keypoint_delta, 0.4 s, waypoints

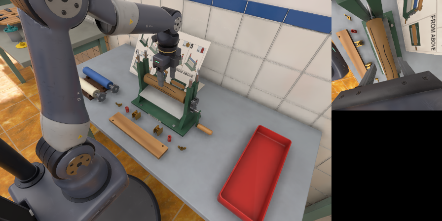R 11 422 571, 0 100 1, 64 -1 77, 63. Camera 607, 1 73 69, 100 -2 0

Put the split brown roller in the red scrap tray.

R500541500501501501501500501
